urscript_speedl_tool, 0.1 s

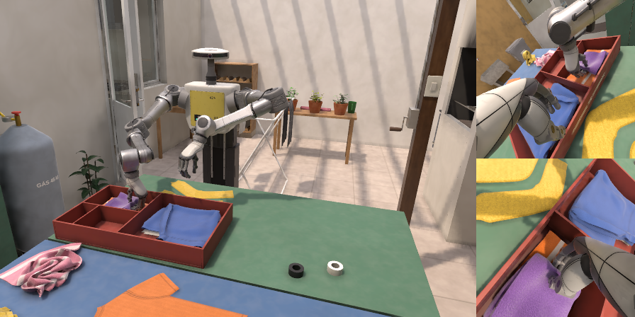R -481 740 1399, -51 85 14, 81 53 -23, 14, tips 17 42 131, 24 71 134, 6 73 134, -12 72 131. L -212 592 1430, 6 100 7, 67 -9 73, 34, tips 14 -26 134, 25 -76 135, 7 -76 135, -12 -77 132. Base. Camera 1595, 1 34 94, 100 -2 0

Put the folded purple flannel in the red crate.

speedl(in_tool([0.000, -0.003, -0.009, 0.00, 0.00, 0.00]), a=5) # right
rq_move(255) # right
set_thumb([-0.004, -0.008, 0.011]) # right
set_index([0.000, 0.000, 0.000]) # right
set_middle([0.000, 0.000, 0.000]) # right
set_ring([0.000, 0.000, 0.000]) # right
speedl(in_tool([0.000, 0.000, 0.000, 0.00, 0.00, 0.00]), a=5) # left
rq_move(170) # left
set_thumb([0.000, 0.000, 0.000]) # left
set_index([0.000, 0.000, 0.000]) # left
set_middle([0.000, 0.000, 0.000]) # left
set_ring([0.000, 0.000, 0.000]) # left
set_base([0.000, 0.000, 0.00])
